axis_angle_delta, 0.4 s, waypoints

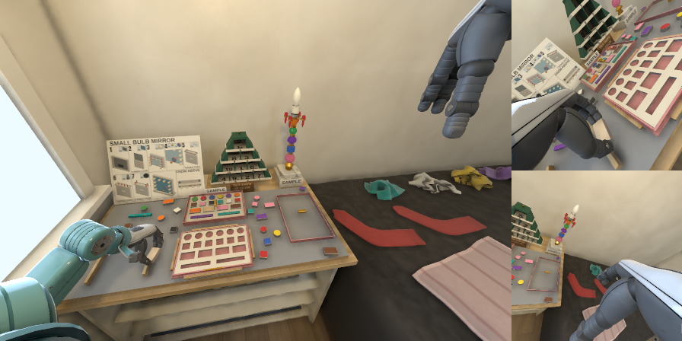R 470 -46 1298, 0 0 -100, 100 0 0, 96, tips 15 -12 123, 21 106 124, 4 106 125. L 288 490 838, -2 -2 -100, -91 -42 3, 41, tips 15 -18 125, 21 -74 125, 4 -74 126. Base. Head 29 33. Camera 154 44 1361, 73 41 -54, 49 -87 0

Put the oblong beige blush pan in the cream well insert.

right position: 0.0 0.0 0.0; rotation: 0.69 -0.72 0.06 0.2
left position: 4.7 -5.9 -0.2; rotation: -0.07 0.00 -1.00 37.5; gripper: 2.6; thumb: 0.1 -1.3 -0.2; index: 0.0 0.9 -0.1; middle: 0.0 0.5 -0.1
base: 0.0 0.0 0.0
